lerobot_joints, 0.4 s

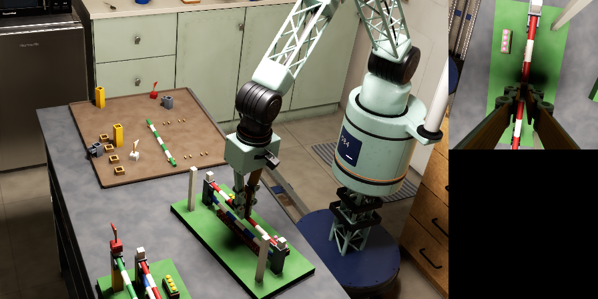R joints -26 42 93 0 45 -76, 781 357 121, 0 0 -100, 98 21 0, 11. Torso joints 155. Base. Camera 1380 1344 1122, -38 -72 -58, -91 41 9
{"j1.pos": -25.6, "j2.pos": 41.7, "j3.pos": 93.0, "j4.pos": -0.4, "j5.pos": 45.3, "j6.pos": -76.2, "grip.pos": 6, "t1.pos": 155.0, "forward.pos": 0.0, "left.pos": 0.0, "turn_left.pos": 0.0}

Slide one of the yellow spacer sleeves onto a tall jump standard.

{"j1.pos": -25.6, "j2.pos": 41.7, "j3.pos": 93.0, "j4.pos": -0.6, "j5.pos": 45.3, "j6.pos": -76.0, "grip.pos": 12, "t1.pos": 155.0, "forward.pos": -0.1, "left.pos": 0.0, "turn_left.pos": 0.0}
